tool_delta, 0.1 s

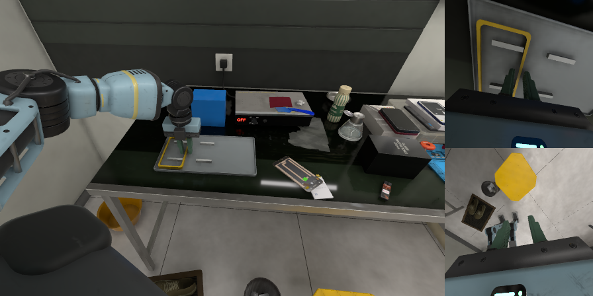R 382 311 11, -1 100 0, 83 0 -55, 38. L -126 485 542, 1 100 0, 100 -1 -7, 18. Base. Camera 504, 0 66 75, 100 0 0

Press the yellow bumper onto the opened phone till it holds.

L500500498500500500497 B500500500
